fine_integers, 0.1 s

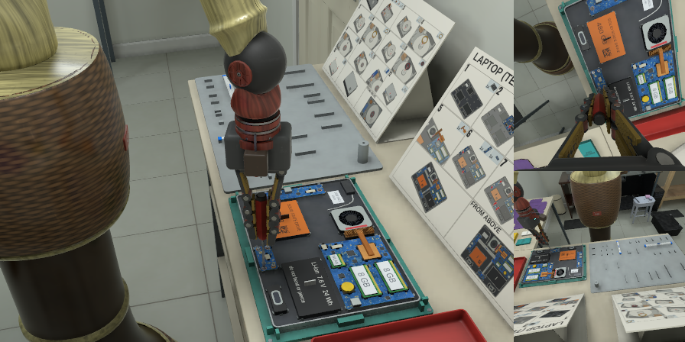R 438 -309 957, -1 -1 -100, 98 -21 0, 16. Camera 384 -1005 1539, 6 82 -56, 99 -10 -5
43842,-30920,95744,24447,19700,-161,1581

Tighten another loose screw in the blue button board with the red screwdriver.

43924,-30946,95446,28519,13215,94,0
